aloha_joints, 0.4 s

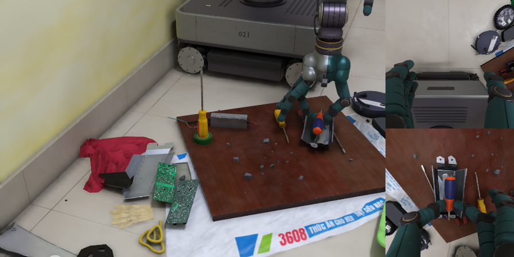R joints 47 110 -33 43 48 19 95, 377 -593 101, -1 1 -100, -99 -14 1, 19, tips 0 -26 231, 37 124 232, 0 22 234, -37 137 228. L joints -8 96 0 96 67 -22 33, 449 -46 338, 0 0 -100, 0 -100 0, 202, tips 0 120 232, 37 -117 234, 0 -117 234, -37 -117 234. Torso joints 22. Camera 573 -2116 963, -34 78 -52, 92 39 -3
[-0.142, 1.668, 0.009, 1.683, 1.166, -0.387, 0.582, 1.00, 0.000, 0.120, 0.232, 0.037, -0.117, 0.234, 0.000, -0.117, 0.234, -0.037, -0.117, 0.234, 0.820, 1.923, -0.570, 0.747, 0.839, 0.325, 1.664, 0.09, 0.000, -0.026, 0.231, 0.037, 0.124, 0.232, 0.000, 0.022, 0.234, -0.037, 0.137, 0.228, 0.022]

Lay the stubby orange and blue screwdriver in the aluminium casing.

[-0.143, 1.668, 0.008, 1.682, 1.169, -0.386, 0.580, 1.00, 0.000, 0.120, 0.232, 0.037, -0.117, 0.234, 0.000, -0.117, 0.234, -0.037, -0.117, 0.234, 0.840, 1.997, -0.626, 0.629, 0.830, 0.352, 1.731, 0.02, 0.000, -0.015, 0.227, 0.037, 0.125, 0.232, 0.000, 0.004, 0.227, -0.037, 0.142, 0.224, 0.022]
